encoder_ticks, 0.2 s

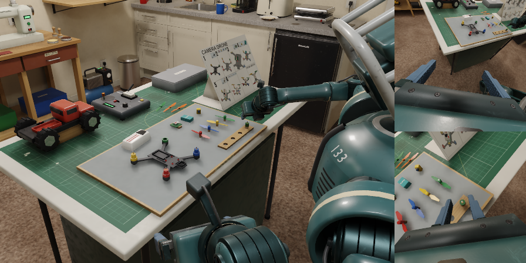R joints 47 81 -57 108 -145 75 85, 478 -537 81, 47 -55 -69, -76 -65 0, 38. L joints -8 57 58 143 -71 90 -2, 303 282 268, 59 -56 -58, -69 -72 -1, 110. Torso joints 325. Base. Camera 126 634 674, 39 -78 -48, -89 -45 1
2587,2973,1400,3278,401,2896,3014,38,1954,2695,2703,3674,1235,3068,2026,110,325,0,0,2048

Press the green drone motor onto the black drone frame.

2587,2971,1400,3278,401,2901,3015,38,1954,2695,2704,3674,1235,3068,2026,110,325,0,0,2048
